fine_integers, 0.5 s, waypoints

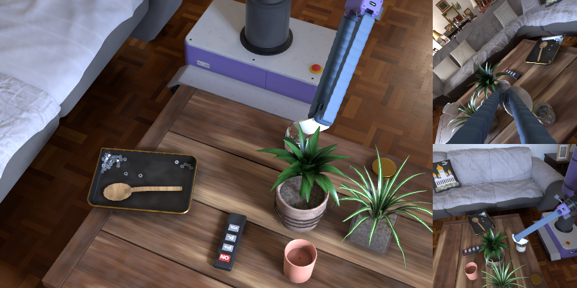R 405 -654 223, -2 -78 -62, -64 49 -59, 6. Camera 649 -1712 1427, -28 56 -78, 90 43 -2
40523,-65390,22323,8704,-24298,11590,551

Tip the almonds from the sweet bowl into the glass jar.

43172,-65948,21845,11671,-23453,8431,0
